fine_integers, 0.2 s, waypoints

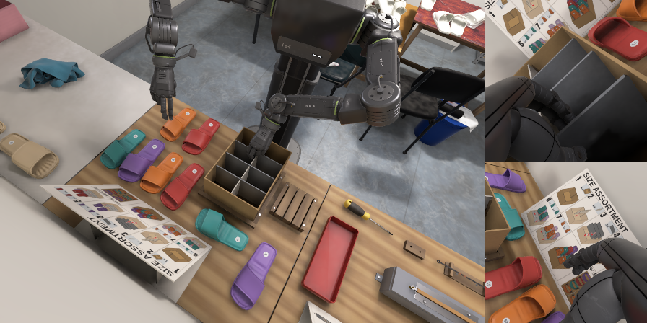R 521 -320 1087, 0 0 -100, 95 32 0, 81, tips 13 -8 104, 20 86 105, 5 87 105, -8 33 56, -18 33 50. L 460 -42 911, 7 -2 -100, -97 22 -7, 22, tips 12 -22 104, 19 -56 105, 6 -57 106, -8 -34 55, -18 -33 49. Base. Camera 978 17 1690, -51 -9 -86, -35 93 11
52134,-32011,108722,-18362,-25448,-21,8060,1277,-761,10408,1990,8639,10521,521,8713,10530,-842,3342,5560,-1829,3335,5017,45985,-4151,91115,-19420,24214,-945,2203,1235,-2214,10435,1948,-5649,10513,576,-5703,10566,-844,-3374,5510,-1815,-3279,4886,0,0,0

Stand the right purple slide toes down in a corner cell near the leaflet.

52119,-32036,108722,-18493,-25382,-18,8060,1279,-780,10461,1985,8615,10534,522,8718,10525,-843,3344,5571,-1810,3337,5023,46177,-1675,97915,-19418,24217,-943,2164,1238,-2204,10437,1949,-5670,10514,574,-5711,10563,-847,-3379,5509,-1786,-3283,4890,8,-16,0
